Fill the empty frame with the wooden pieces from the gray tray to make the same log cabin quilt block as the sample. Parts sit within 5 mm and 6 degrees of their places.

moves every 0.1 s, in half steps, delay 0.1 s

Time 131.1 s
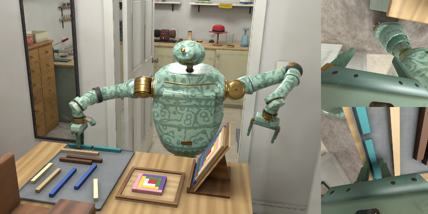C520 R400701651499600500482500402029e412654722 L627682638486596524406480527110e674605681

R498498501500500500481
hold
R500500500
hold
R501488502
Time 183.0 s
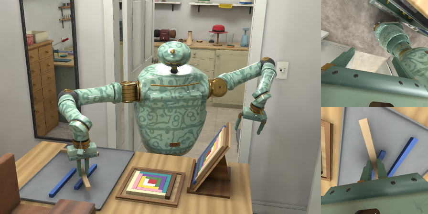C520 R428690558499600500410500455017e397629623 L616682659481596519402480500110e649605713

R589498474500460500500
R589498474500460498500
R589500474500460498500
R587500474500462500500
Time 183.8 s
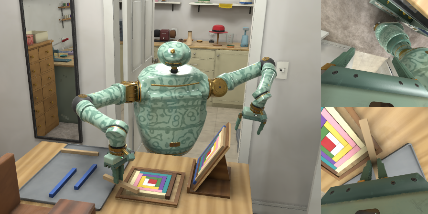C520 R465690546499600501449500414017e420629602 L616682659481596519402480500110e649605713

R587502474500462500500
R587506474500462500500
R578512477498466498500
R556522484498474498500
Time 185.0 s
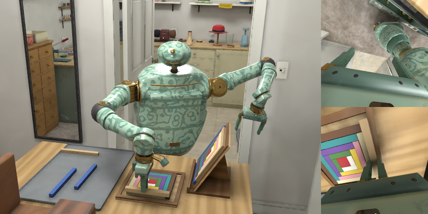C520 R487694540500600500480500402017e439633593 L616682659480596519402480500110e649605713

R500514502
R500514502
R501512504
hold
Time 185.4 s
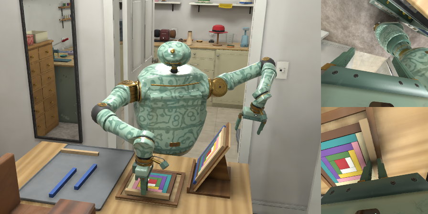C520 R487697540499600500480500402017e439635593 L616682659480596519402480500110e649605713

R500502502
R500502500
R500506500
R500508502
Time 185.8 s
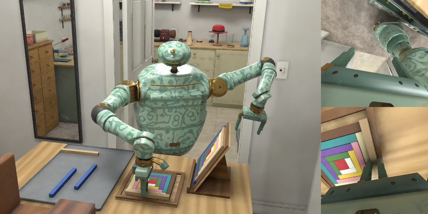C520 R487698540500600500480500402017e439636593 L616682659480596519402480500110e649605713

hold
hold
hold
R498500500500500500512
hold
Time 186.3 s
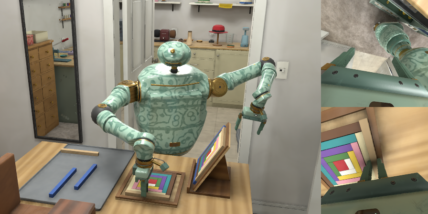C520 R487699540500600500480500402019e439636594 L616682659480596519402480500110e649605713

hold
hold
R496490503
R493472507
R477462525
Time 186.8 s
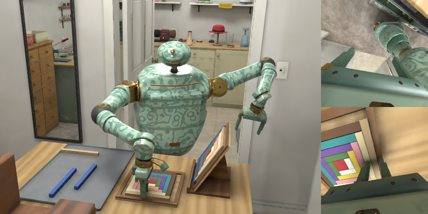C520 R486698541500600500480500402029e438635594 L616682659480596519402480500110e649605713

R453466553
R431480574
R422490581
R421496584e403488560
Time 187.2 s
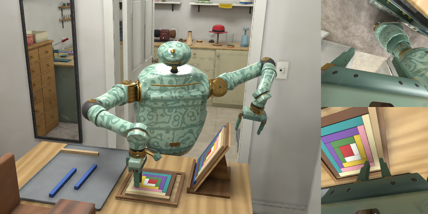C520 R476692552500600499480499402029e420632602 L616682659480596519402480500110e649605713

R423498585
R423500585
R423500585
R423500583
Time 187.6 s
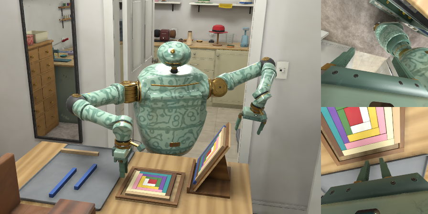C520 R460692569500600499480499402029e402631616 L616682659480596519402480500110e649605714

R421500584
R423500583502498500500
R423500583
R423500583
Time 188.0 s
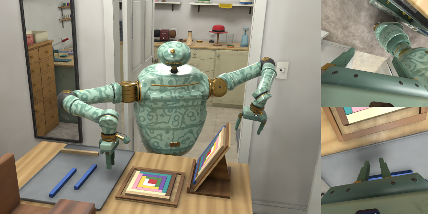C520 R444692586500600499481499402029e389632637 L616682659480596519402480500110e649605714

R423500583
R423500583
R423500583e481514626
R421500586e492518634
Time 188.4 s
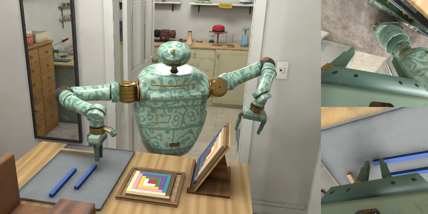C520 R428692603500600499481499402029e382634663 L616682659480596519402480500110e649605713

R423500583e505516628
R421500584502498502500e516514629
R422500581e525516626
R422502581e535518620
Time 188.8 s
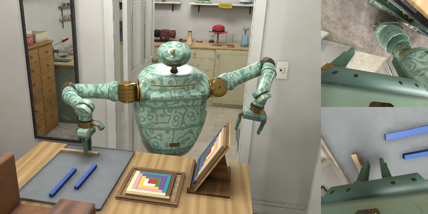C520 R412692620500600500482500402029e385638690 L616682659480596519402480500110e649605714

R426506579e541520609
R438518565e539526581
R459534542
R479542521
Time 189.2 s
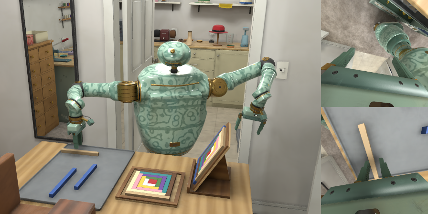C520 R399695634500600500482500402029e393643707 L616682659480596519402480500110e649605714

R491536507
R498522502
hold
hold
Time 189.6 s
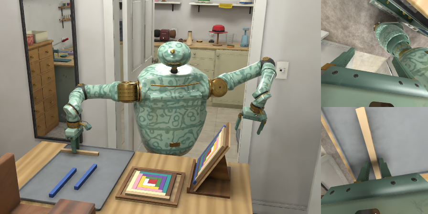C520 R397701636499600501482500402029e394646708 L616682659480596519402480500110e649605714

hold
hold
R498500500500500500481
hold
hold
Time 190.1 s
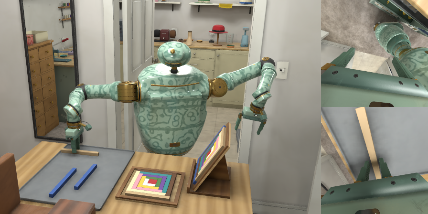C520 R397701636499600501482500402029e394646708 L616682659480596519402480500110e649605714

hold
hold
hold
hold
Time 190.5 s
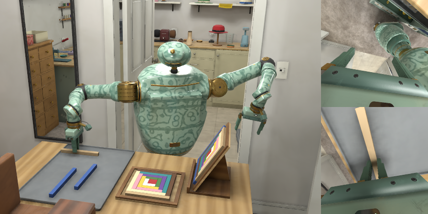C520 R397701636499600501482500402017e394646708 L616682659480596519402480500110e649605714

hold
R500488500500500500493e500502502
R500468500
R511454492500492500500
R527448476500480500500
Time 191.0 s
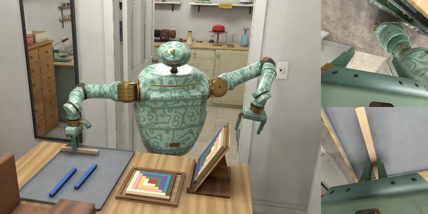C520 R398696636499600500484500401017e393643707 L616682659480596519402480500110e649605714

R542458456500470500500e469474448
R553474442500464500500e465488424
R558490438500462498500e466492416
R564496437500462498500e471494405
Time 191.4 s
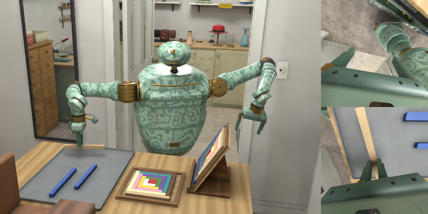C520 R408690625499600500508501400017e386639693 L616682659480596519402480500110e649605713

R564498437500462498500e476494400
R564498437500462500500e480492400
R562498437500462500500e490490394
R562498437500462498500
